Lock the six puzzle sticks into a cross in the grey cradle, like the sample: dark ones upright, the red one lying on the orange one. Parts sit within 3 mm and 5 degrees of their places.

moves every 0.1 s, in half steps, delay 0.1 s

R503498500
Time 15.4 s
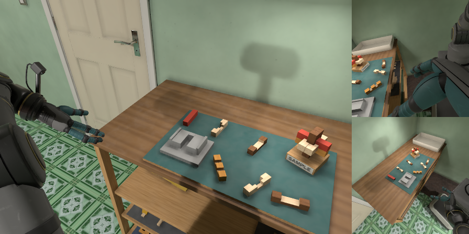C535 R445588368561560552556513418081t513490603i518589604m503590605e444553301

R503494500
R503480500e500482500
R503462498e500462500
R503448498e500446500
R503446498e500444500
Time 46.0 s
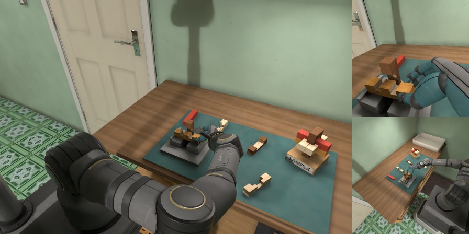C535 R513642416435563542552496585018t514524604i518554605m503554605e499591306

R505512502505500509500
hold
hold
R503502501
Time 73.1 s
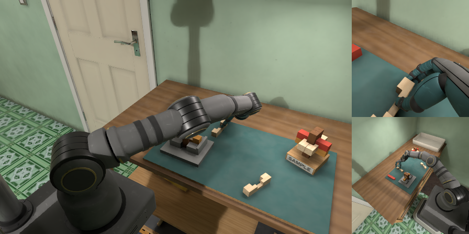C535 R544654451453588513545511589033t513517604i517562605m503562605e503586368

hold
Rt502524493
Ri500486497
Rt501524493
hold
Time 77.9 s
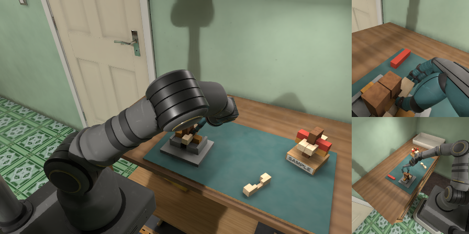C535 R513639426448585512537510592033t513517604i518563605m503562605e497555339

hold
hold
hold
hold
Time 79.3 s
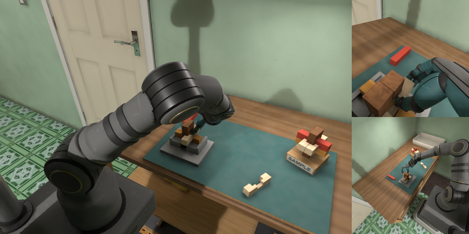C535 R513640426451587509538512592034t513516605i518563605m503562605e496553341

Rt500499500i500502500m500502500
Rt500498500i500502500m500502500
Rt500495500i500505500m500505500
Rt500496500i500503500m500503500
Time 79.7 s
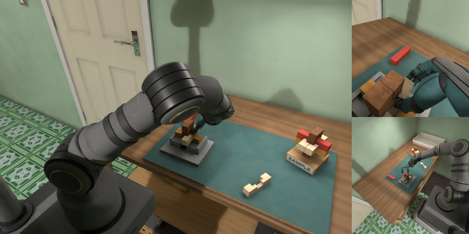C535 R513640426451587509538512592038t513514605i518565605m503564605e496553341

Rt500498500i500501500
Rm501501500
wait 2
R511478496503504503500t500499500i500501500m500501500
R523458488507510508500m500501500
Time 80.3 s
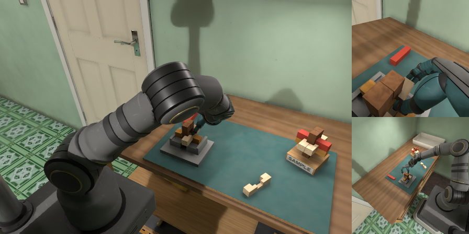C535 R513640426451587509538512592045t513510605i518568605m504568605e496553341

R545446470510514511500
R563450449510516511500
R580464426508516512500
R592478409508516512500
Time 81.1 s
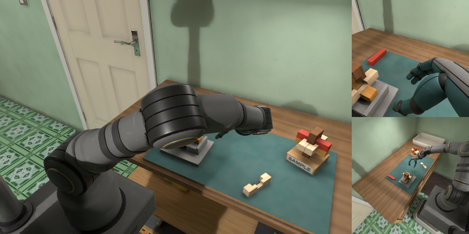C535 R533631409445579525551509586047t513510605i518569605m504569605e496556327

R602526395512522517500e525572456
R600532396512522517500e528580463
R598540399512520515500
R597546399511518513500
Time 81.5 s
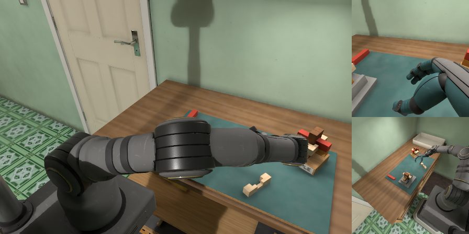C535 R550634391441571538561508579047t513510605i518569605m504569605e500566320

R590552406510518511500
R580554418508516512500
R554556441508518512500
R529552467509518514500
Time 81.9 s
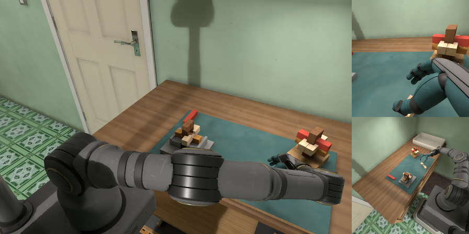C535 R564642377440564548567508574047t513510605i518569605m504569605e505581319

R510538486508514510500
R503522497
hold
hold
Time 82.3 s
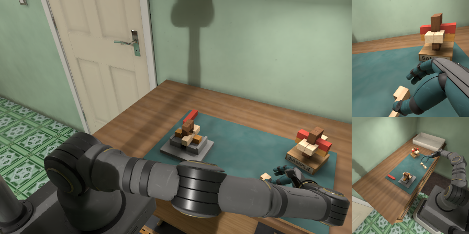C535 R567648374440559554572509569047t513510605i518569605m504569605e506589319

hold
hold
R492514507
R486528513
R482536517
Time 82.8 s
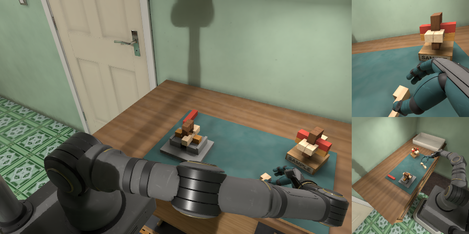C535 R567648374440559554572509569047t513510605i518569605m504569605e506589319

R484534516
hold
R494512506
hold
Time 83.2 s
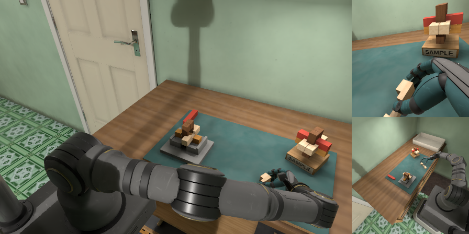C535 R564654376440559554572509569047t513510605i518569605m504569605e506590319

hold
R500500500
hold
Rt500503500i500497500m500497500
Rt500505500i500495500m500495500
Rt500505500i500495500m500495500
Rt500505500i500495500m500495500
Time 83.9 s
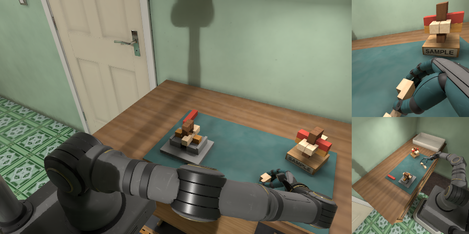C535 R564654376440559554572509569042t513512605i518566605m504566605e506591319

Rt500504500i500495500m500495500
Rt500499500i500501500m500498500
Rt500509498i500495499m500498499
Rt501519496i499490498m500496498
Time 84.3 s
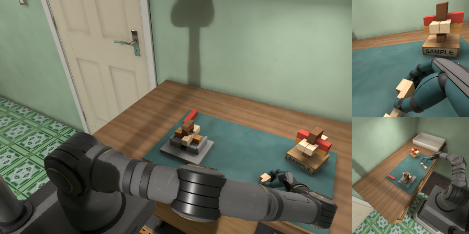C535 R564654376440559554572509569036t513514605i518563605m504562606e506591319

Rt502526493i499485496m500493497
Rt502523494m500492498
Rt502524494i500484496m500490498
hold
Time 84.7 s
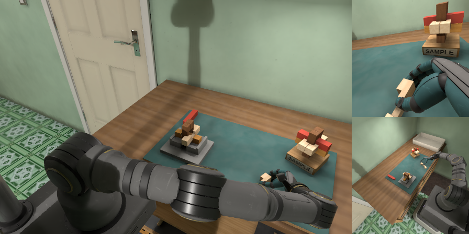C535 R564654376440559554572509569033t513517604i517562605m504562605e506591319

Rt502524493
hold
hold
Rt503524493
Ri499486497
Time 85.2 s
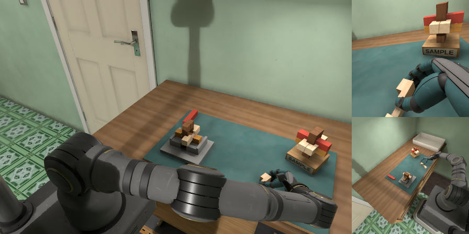C535 R564654376440559554572509569033t513517604i518562605m503562605e506591319

hold
hold
hold
Rt501523493
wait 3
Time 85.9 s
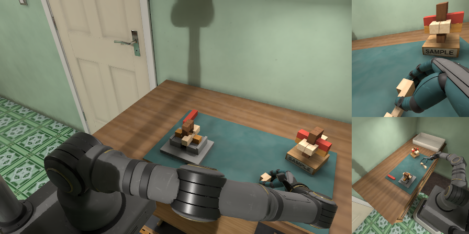C535 R564654376440559554572509569033t514517604i517562605m503562605e506591319

R499474504497510503500
R499450509495520504500
R496436518492532507500
R491438530491540510500
R488448540489546512500
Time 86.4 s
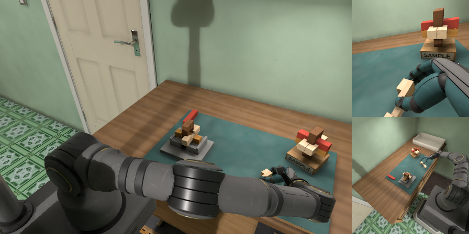C535 R564649377444559558577512563033t513517604i517562605m503562605e504583316

R488458546489548512500
R487466549489550512500
R487470549492550513500
R486470551492550513500
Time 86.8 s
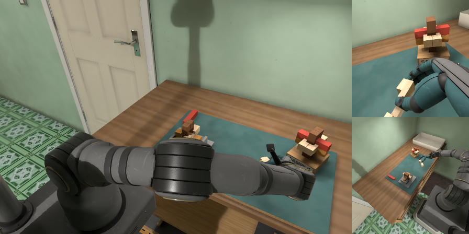C535 R563641384456560567589520541033t513517604i517562605m503562605e499569314

R484472552494550513500
R480470553494550513500
R476470553494550513500
R471468552496548512500
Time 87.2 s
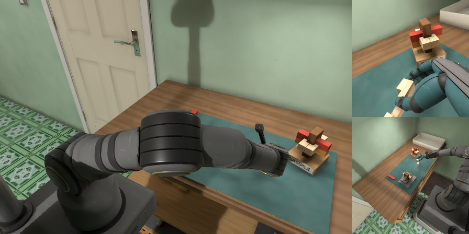C535 R561637392471560575595527515033t513517604i517562605m503562606e495559318

R465466552496548512500
R459464552498550511500
R455462554498550511500
R449460554498550511500
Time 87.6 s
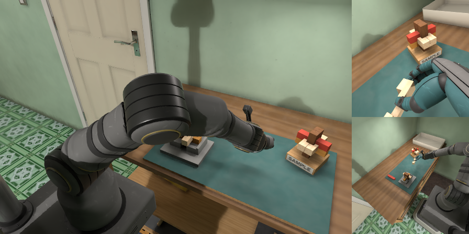C535 R557631400488560579593534489033t513517604i517562605m503562606e490548325

R442458554499550509500
R436456554499550509500
R430452554500552506500
R426448555502552506500
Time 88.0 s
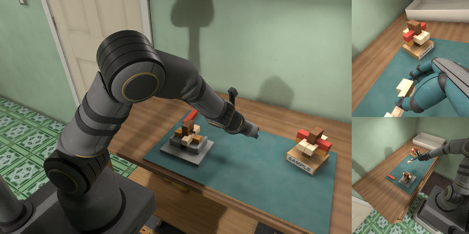C535 R550626408504560580586538467033t513517604i517562605m503562606e479538339

R420448555501552504500
R414454551499552504500
R411460549499550504500
R410468546499550503500
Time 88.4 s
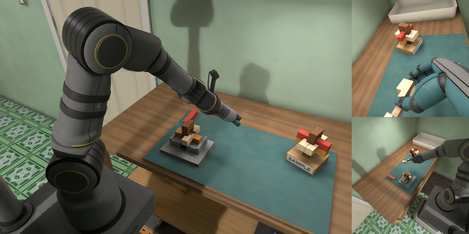C535 R538617417527560575571541442033t513517604i517562605m503562606e466531349

R409476544498550501500
R409484537497552499500
R410490535497552497500
R410500529494552496500
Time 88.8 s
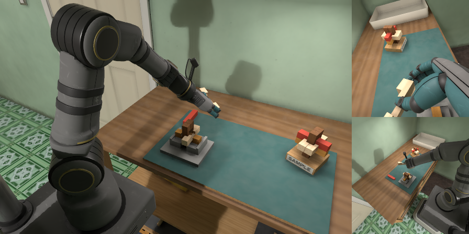C535 R524613423546561565552541425033t513517604i517562605m503562606e462531353

R414508525492550494500
R414518521489550493500
R415526517489548491500
R415536510484548491500
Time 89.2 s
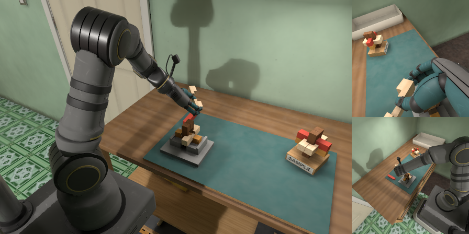C535 R511613426563561548531537412033t514517604i517562605m503562606e466535362

R415544506482548491500
R416548501480548492500
R419552498478546493500
R427554496475544494500
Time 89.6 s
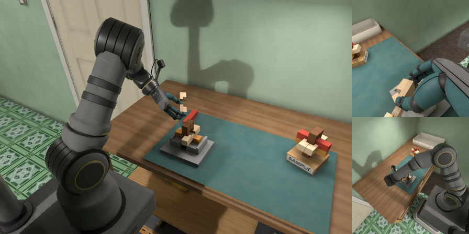C535 R498619427576561524508528404033t513517604i517562605m503562606e469544376

R438556492473544496500
R461558484474540498500e493572566
R485556475477536501500e499560547
R517550469482528502500
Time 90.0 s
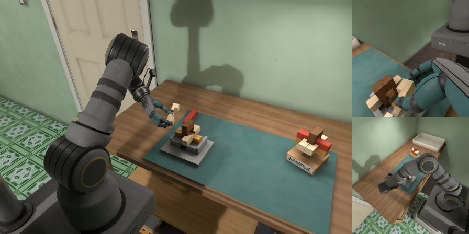C535 R488627425580560501488517402033t513517604i517562605m503562606e469556389

R537542466486522503500
R537528472
R526514483
hold
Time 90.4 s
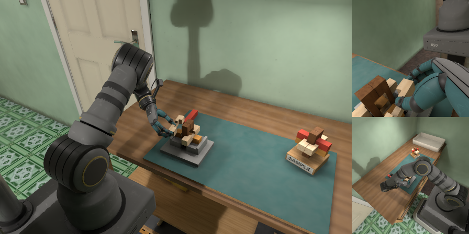C535 R491635420578560481472506404033t513517604i517562605m503562606e471562392

hold
hold
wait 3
R507500496499502498500
R512502492499502496500
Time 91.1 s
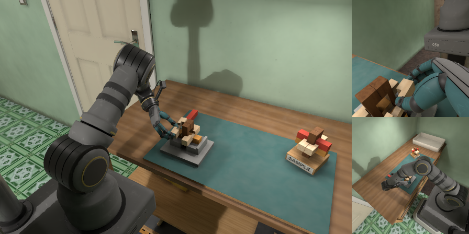C535 R492636419578560480471506404033t513517604i517562605m503562606e471562392

R516502490
R516502490499500496500
R514500497
R511498502
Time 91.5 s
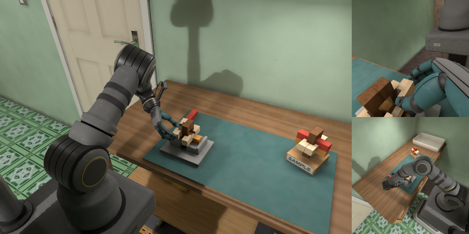C535 R494636418578558479471505405033t513517604i517562605m503562606e472562392

R510498505500506500500
R510500503499510498500
R508502499494516489500e491522518
R506504500488516479500e476532529
